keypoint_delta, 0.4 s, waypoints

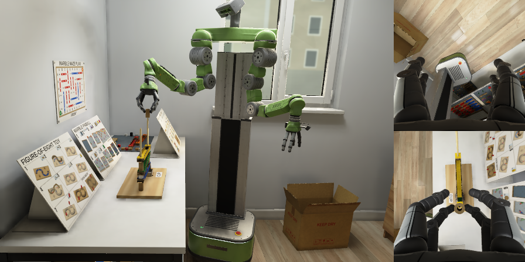R -247 225 1481, 1 85 -53, -100 0 -2, 36, tips 18 -26 147, 18 26 146, -18 16 149, -18 -16 149. L 555 430 1583, 0 100 0, -63 0 -78, 126, tips 18 74 147, 18 -74 147, -18 -74 147, -18 74 147. Base. Camera 1350, 1 22 98, 100 -4 0

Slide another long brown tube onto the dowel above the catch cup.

R500509500504501501495500500t500500499i500501500m500488496r500512496 L500500500 B499500500
